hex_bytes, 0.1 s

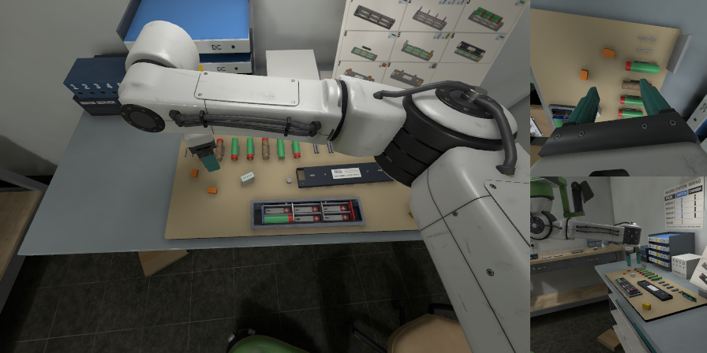R -133 400 250, 0 100 -1, -33 1 94, 72. Base. Head 18 65. Camera 473, 0 91 42, 100 0 0

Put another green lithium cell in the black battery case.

8758A081B8018008F6391800800800800800
